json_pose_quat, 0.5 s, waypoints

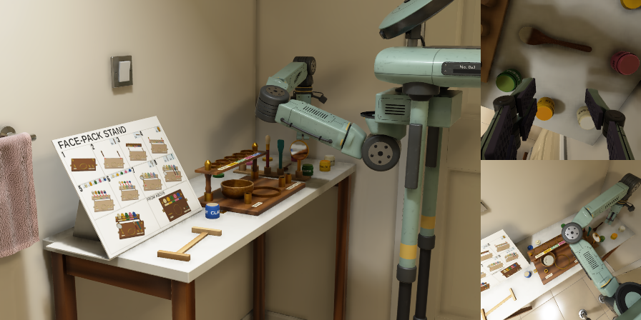R 599 -316 931, 0 1 -100, 39 -92 -1, 58. Base. Camera -208 1742 1324, 45 -87 -22, -89 -46 0
{"arm": {"position": [0.599, -0.316, 0.931], "rotation": [0.003, -0.980, -0.201, 0.000], "gripper": 0.058}, "base": [0.000, 0.000, 0.000]}

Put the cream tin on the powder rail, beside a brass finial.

{"arm": {"position": [0.524, -0.410, 0.867], "rotation": [0.000, -0.993, -0.121, -0.001]}}
